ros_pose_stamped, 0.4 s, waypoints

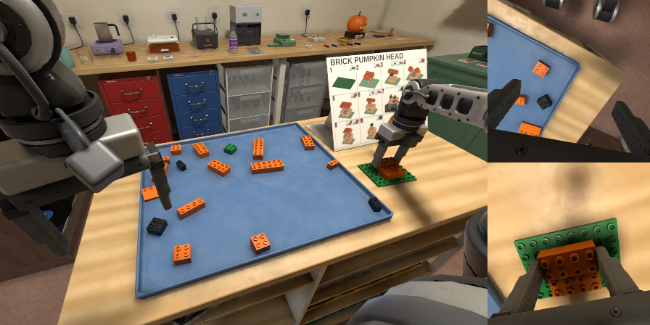R 313 -688 815, 0 0 -100, -35 -94 0, 62. L 342 -9 997, 0 0 -100, 0 100 0, 110. Base. Camera 112 -47 1224, 65 -43 -62, -55 -84 0
right_pose: {position: {x: 0.3132, y: -0.6879, z: 0.8148}, orientation: {x: -0.984, y: 0.178, z: -0.001, w: 0.001}}
right_gripper: {position: 0.0623}
left_pose: {position: {x: 0.3416, y: -0.0091, z: 0.9975}, orientation: {x: 0.000, y: 1.000, z: 0.000, w: 0.000}}
left_gripper: {position: 0.1100}
base: {forward: 0.0000, left: 0.0000, turn_left: 0.000}

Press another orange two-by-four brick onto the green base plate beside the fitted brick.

right_pose: {position: {x: 0.3121, y: -0.6877, z: 0.8024}, orientation: {x: -0.984, y: 0.178, z: -0.001, w: 0.001}}
right_gripper: {position: 0.0524}
left_pose: {position: {x: 0.3417, y: -0.0091, z: 0.9974}, orientation: {x: 0.000, y: 1.000, z: 0.000, w: 0.000}}
